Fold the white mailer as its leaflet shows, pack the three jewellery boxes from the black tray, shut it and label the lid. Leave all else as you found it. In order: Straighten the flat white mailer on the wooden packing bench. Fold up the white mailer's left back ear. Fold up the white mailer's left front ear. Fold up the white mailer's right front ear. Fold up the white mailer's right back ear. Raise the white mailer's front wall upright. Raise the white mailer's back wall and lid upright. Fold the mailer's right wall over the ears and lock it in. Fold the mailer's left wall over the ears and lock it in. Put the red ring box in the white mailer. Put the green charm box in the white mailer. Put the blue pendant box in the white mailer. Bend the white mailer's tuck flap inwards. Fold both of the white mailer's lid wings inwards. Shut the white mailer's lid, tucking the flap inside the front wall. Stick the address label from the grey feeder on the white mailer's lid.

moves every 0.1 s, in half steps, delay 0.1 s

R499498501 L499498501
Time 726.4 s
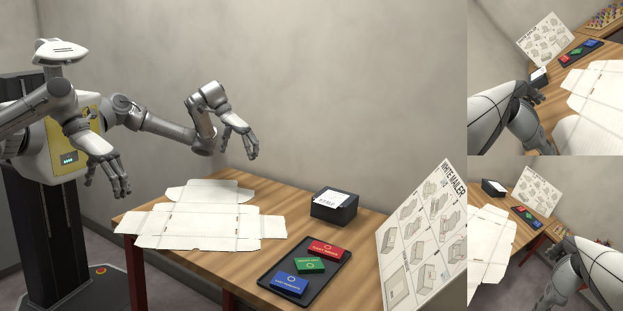C520 R423603466500600500588500453104t509490633i525612635m507613635r489613631e341578419 L505615565500600500412500547104t509510633i525388635m506387635r489387631e470628636

R499496501 L499496501
R499492501e503496500 L499490501e500492500
R499484501e503486500 L499484501e500486500
R497476503e503478500 L499476501e499478499
R497468503e503474500 L497470503e499472499
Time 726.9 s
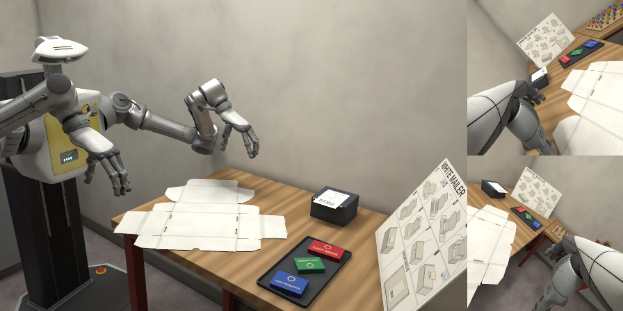C520 R423600466500600500588500453104t509490633i525612635m507613635r489613631e341576419 L505613565500600500412500547104t509510633i525388635m506387635r489387631e470626636

R499462501e503466500 L496462502e500464500
R497458500e503462500 L497456500e501458499
R497450500e503458500 L499448501e503454497
R499448501e504456501 L499448501e504454496
R499454501e504460501 L499454501e503458497
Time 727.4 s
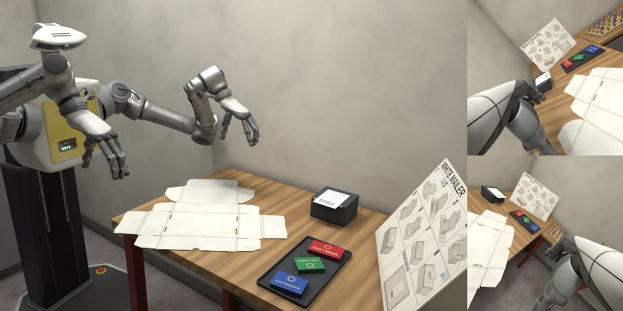C520 R423587466500600500588500453104t509490633i525612635m507613635r489613631e341563420 L505600565500600500412500547104t509510633i525388635m506387635r489387631e470613636

R499458501e503464500 L499460501e500462497
R499460501e503464500 L499460501e499462499
R497458503e503462500 L499458501e500460500
R497456503e503462500 L499458501e501460499
R499460501e503464500 L499460501e501462499
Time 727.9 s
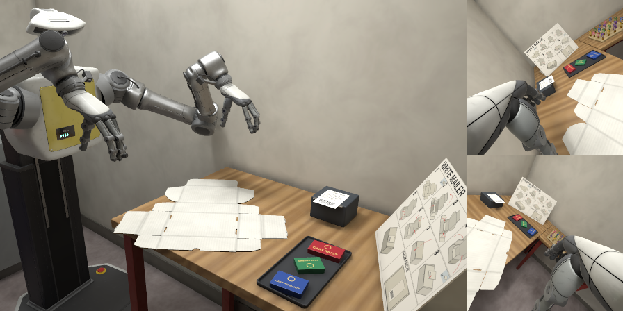C520 R423577466500600500588500453104t509490633i525612635m507613635r489613631e341554420 L505590565500600500412500547104t509510633i525388635m506387635r489387631e470604636

R499462501e503466500 L497462500e499464499
R499458501e503462500 L497458500e499460499
R499454501e503458500 L497454503e500456500
R499456501e503460500 L497456503e500458500
R497460503e503464500 L499460501e499462499
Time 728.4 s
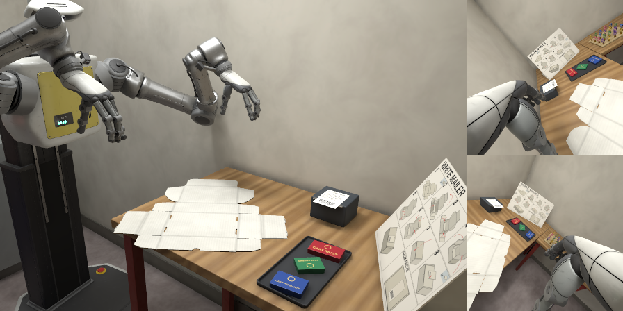C520 R423565466500600500588500453104t509490633i525612635m507613635r489613631e341541420 L505577565500600500412500547104t509510633i525388635m506387635r489387631e470591636

R497458503e503462500 L499458501e500460497
R499458501e503462500 L499458501e500460500
R497456500e503460500 L499456501e501458499
R497458500e503462500 L497456503e501460499
R499460501e503464500 L496458502e501462499
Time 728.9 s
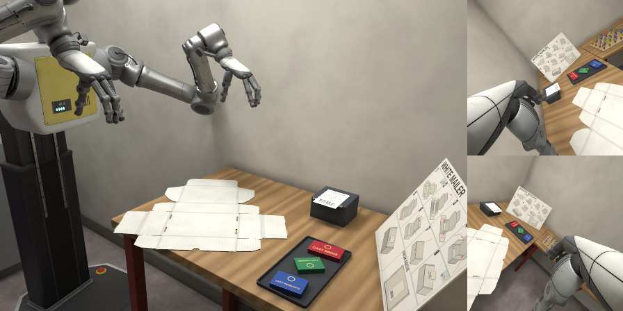C520 R423553466500600500588500453104t509490633i525612635m507613635r489613631e341529420 L505566565500600500412500547104t509510633i525388635m506387635r489387631e470579636

R497462503e503466500 L497462500e501462499
R497464503e503468500 L499466501e499466499
R499462501e503466500 L499462501e499464499
R499458501e503462500 L499458501e500460500
R499456501e503462500 L497456503e501458499
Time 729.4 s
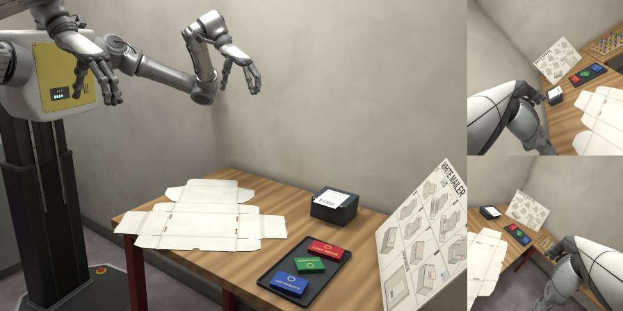C520 R423544466500600500588500453104t509490633i525612635m507613635r489613631e341521420 L505557565500600500412500547104t509510633i525388635m506387635r489387631e470571636

R497460503e503464500 L497460503e499464499
R497460503e503464500 L499460501e499460499
R499454501e503460500 L499456501e501456499
R499458501e503462500 L497458503e501460499
R497462503e503466500 L497460503e500462497
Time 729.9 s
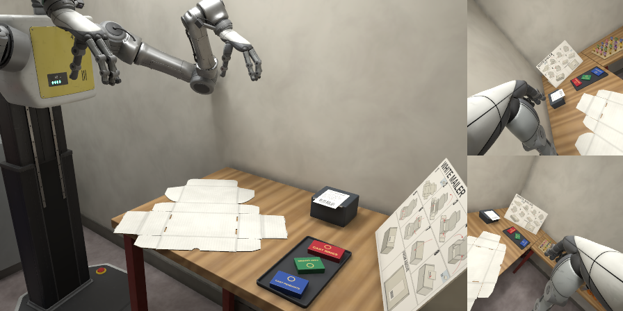C520 R423532466500600500588500453104t509490633i525612635m507613635r489613631e341508420 L505544565500600500412500547104t509510633i525388635m506387635r489387631e470558636

R496460502e503464500 L497458500e500460497
R497456500e503460500 L497456500e501458499
R499458501e503462500 L499460501e500460500
R497464503e503466500 L497466503e497466500
R497472503e501470499 L497472503e496470502
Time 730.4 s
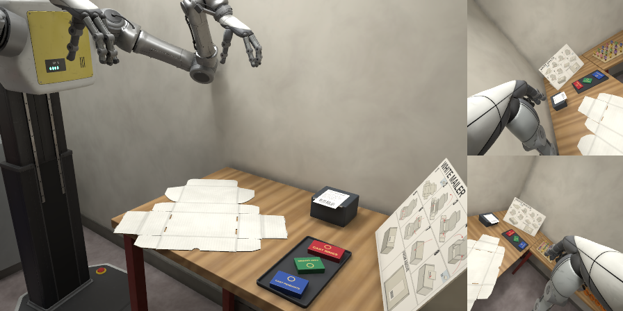C520 R423522466500600500588500453104t509490633i525612635m507613635r489613631e341499420 L505535565500600500412500547104t509510633i525388635m506387635r489387631e470549636

R499480501e503480500 L499480501e497478500
R499488501e503492500 L499486501e500488500
hold
hold
hold
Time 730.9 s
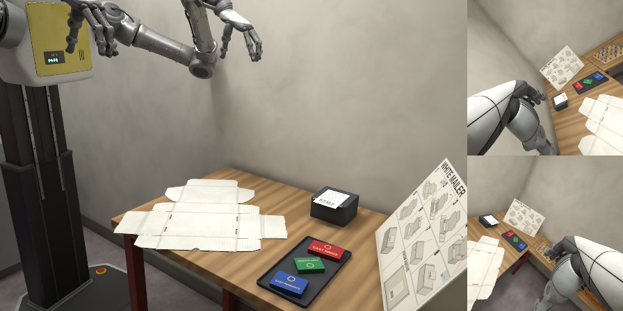C520 R423519466500600500588500453104t509490633i525612635m507613635r489613631e341494419 L505531565500600500412500547104t509510633i525388635m506387635r489387631e469544636

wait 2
Li499500500m500503500
Li497500500m499521497r499514501
Li494500500m499551481r499542493
Li493500500m500558455r500564464
Lm501539452r501550446
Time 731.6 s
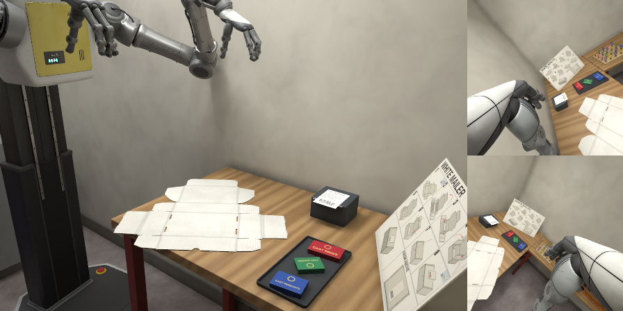C520 R423519466500600500588500453104t509490633i525612635m507613635r489613631e341494419 L505531565500600500412500547086t509510633i520388635m505428624r488419628e470544636

Lm501513467r502524455
Lm501501489
Lm500500496r501501493
Lr500499495
Ri499500500m500497500 Lr500499496
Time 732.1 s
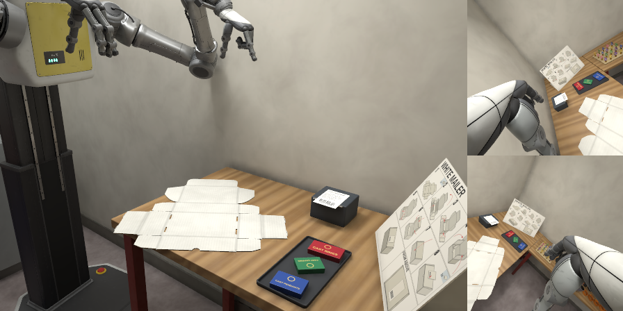C520 R423519466500600500588500453104t509490633i525612635m507613635r489613631e341494419 L505531565500600500412500547073t509510633i517389635m507452581r490457575e470544636

Ri497500500m499479497r499486501
Ri494500500m499449481r499458493
Ri493500499m500442455r500436464
Rm501461452r501450446
Rm501487467r502476455
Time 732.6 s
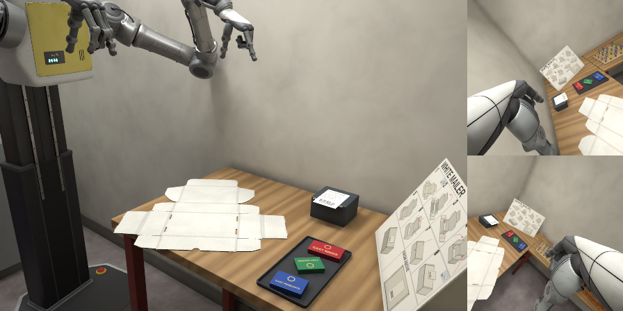C520 R423519466500600500588500453080t509490633i519612635m505560614r487566621e341494419 L505531565500600500412500547073t509510633i517389635m506453580r489457572e470544636

hold
Rr501499493
Rr500501495
Rt501504501i500492502r500501496 L489510500499504499500t501496501i500503501e496502513
Rt501508501i499489502 L462546494496516496500t501492501i499506501e482502563
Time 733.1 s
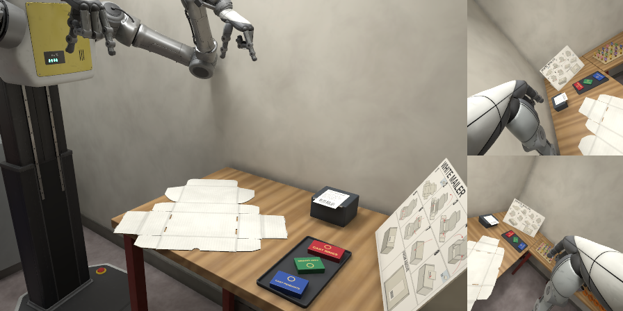C520 R423519466500600500588500453074t509490633i517612634m506547581r489543574e341494419 L505531565500600500412500547073t509510633i517389635m506453580r489457572e470544636

Rt502510500i500487501 L436578489494526495500t502490500i500509500e469500600
Rt502510500i500489499 L499496504497500500500t502490500i500510500
Rt502510499i500497499 L497502506t502490499i500509499
Rt501504500i500498500 Lt500497500i500502500
Rt501503500i500498500 Lt500495500i500504500m500500497r500500497
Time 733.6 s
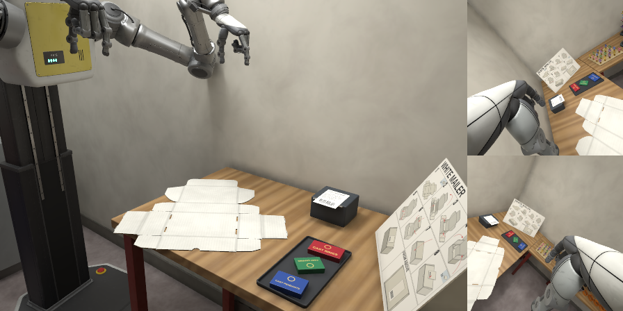C520 R423518466500600500588500453050t511506634i516596635m506547581r489543572e341494419 L502534563501600499414502551049t511494634i517404635m506453580r489457572e468545641

Rt500504501i500492500m500500498r500500498 Lt500494500i500506500
R500498506t501502499i500498499m500500499r500500499 Lt500492500i500508500m500500497r500500497
Rt500501499r500500501 Lt500500499i500500499m500500502r500500502 B500495503
Ri500503500r500500501 B499486511
Lm500500503 B498474521
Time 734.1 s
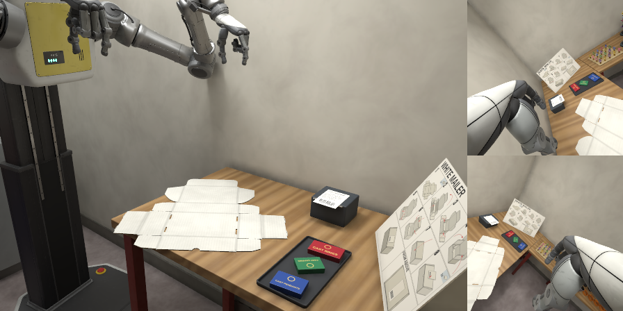C520 R423519466500600500589500454045t512509633i516592634m506547580r489543571e341494419 L502534563501600498414502550041t512488634i517410635m506453577r489457569e468545640

B497463529
B496454536
B496448542
B497443546
B497441549
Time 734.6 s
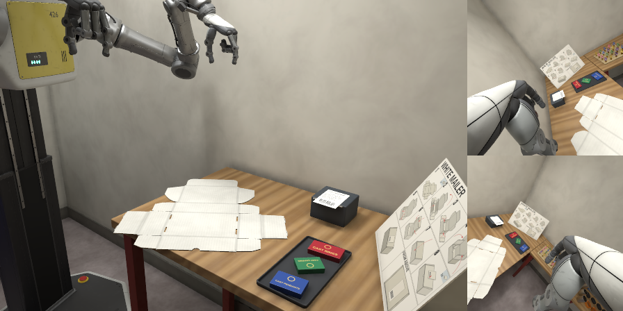C520 R425518457500600500594500467046t512508633i516594635m506547580r489543571e352494397 L489534565501600499407502538045t512491633i517407635m506453580r489456571e442545635

B497441549
B497443546
B497448542
B497455537
B497463530
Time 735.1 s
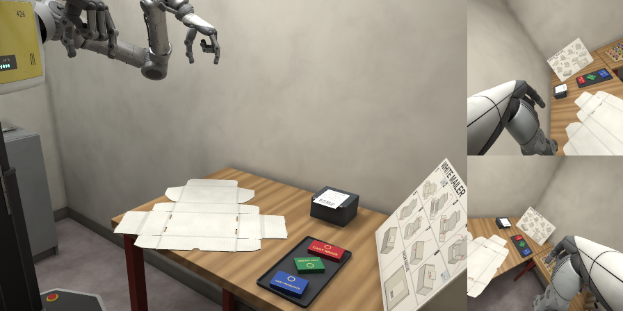C520 R430519448500600500598500482046t512508633i516594635m506547580r489543571e366494379 L476534564501600499402502522045t512491633i517407635m506453580r489456571e420545628

L500500508 B498474522
L502500510500500500500 B499485513
B500494505
B501494506
B504489512
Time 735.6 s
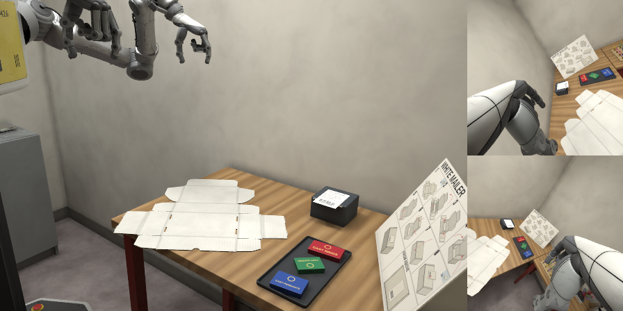C520 R433519444500600500599500490046t512508633i516594635m506547580r489543571e374494371 L470534564502600499401502515045t512491633i517407635m506453580r489456571e409545623

B507481520
L497498489 B509474527
B511467535
B514461541
B516455547
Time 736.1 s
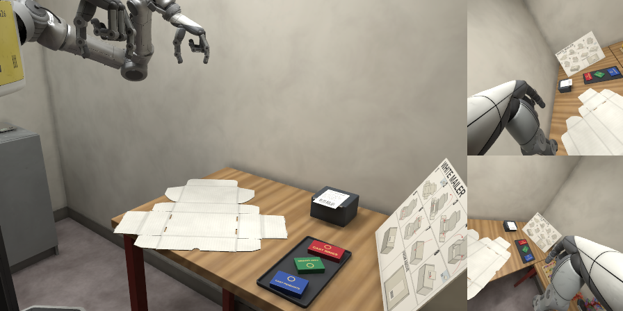C520 R443519443500600500600500500046t512508633i516594635m506547580r489543571e395494363 L467534566502600499400502505045t512491633i517407635m506453580r489456571e400545617

B518451552
B521447558
B522443562
B523440564
B525437567
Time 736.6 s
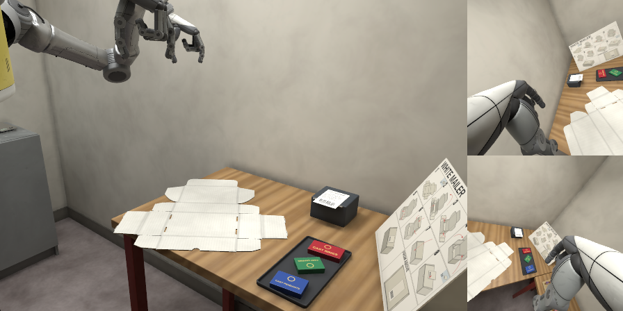C520 R465519444500600500598500522046t512508633i516594635m506547580r489543571e437494355 L462534569502600500401502483045t512491633i517407635m506453580r489456571e385545604

B526435569
B526434571
B525435570
B525436570
B525437568
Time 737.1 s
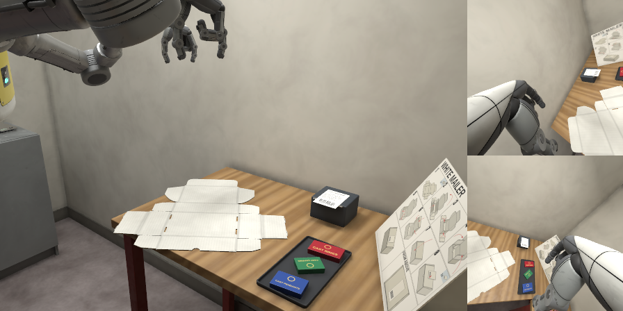C520 R489519449500600500590500544046t512508633i516594635m506547580r489543571e478494356 L457534570502600500408502460045t512491633i517407635m506453580r489456571e374545588

B525438566
B523441563
B521445560
B519449555
B517453549
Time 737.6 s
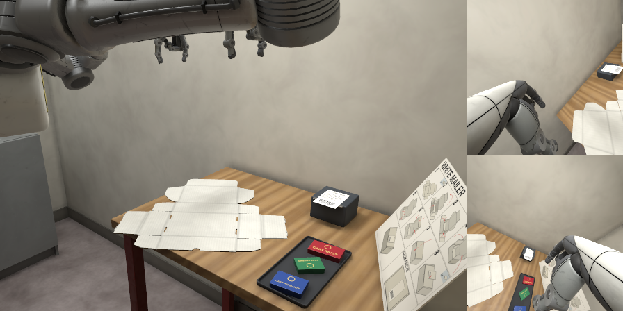C520 R512519462500600500576500565046t512508633i516594635m506547580r489543571e524494369 L450534571501600501421502439045t512491633i517407635m506453580r489456571e365545568

B515459544
B513465538
B510471531
B508477524
B506484517
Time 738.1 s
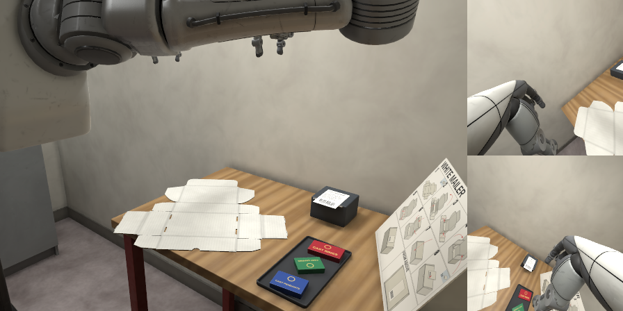C520 R524519472500600500564500576046t512508633i516594635m506547580r489543571e551494383 L446534570501600501432502427045t512491633i517407635m506453580r489456571e363545554

B503492509
hold
hold
hold
L499498499
